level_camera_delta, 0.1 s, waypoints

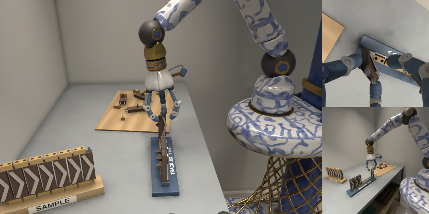R 6 412 808, 14 99 -6, 0 -6 -100, 41, tips 0 -29 147, 23 13 146, -25 15 147. Base. Camera 1375, 0 43 90, 100 1 0

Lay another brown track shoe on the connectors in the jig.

R498500502504513506497t500503500i499499501m503498500 B500499500
